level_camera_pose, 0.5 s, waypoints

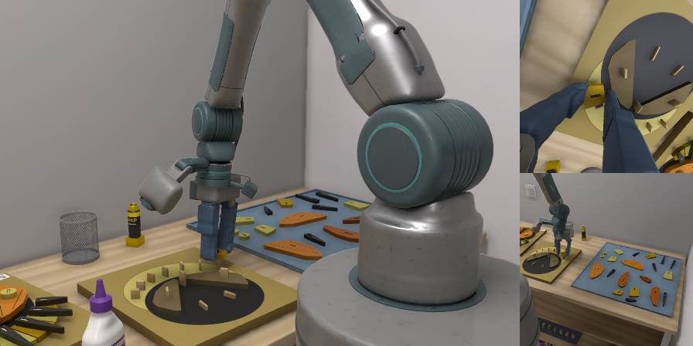R -94 411 1047, -6 99 -8, -54 -10 -84, 32. Base. Camera 472, 0 24 97, 100 0 0
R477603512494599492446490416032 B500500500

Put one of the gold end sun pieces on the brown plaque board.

R477604513493599491446488417023
